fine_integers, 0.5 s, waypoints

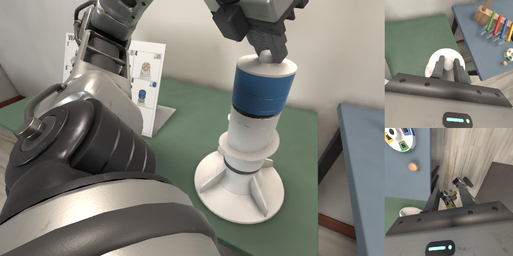R 389 -204 242, -1 0 -100, -54 -84 1, 43. L 327 295 331, 68 7 -73, 11 -99 0, 23. Base. Head 63 38. Camera 79 76 420, 36 70 -62, 89 -45 0
38917,-20446,24211,30106,-8770,-102,4318,32744,29482,33104,-28825,-1602,-11342,2280,0,0,0,10993,6705

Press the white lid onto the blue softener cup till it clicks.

38962,-20441,24171,30101,-8771,-106,6018,32668,29540,33210,-28863,-1571,-11162,3681,-3,-2,3,10988,6706
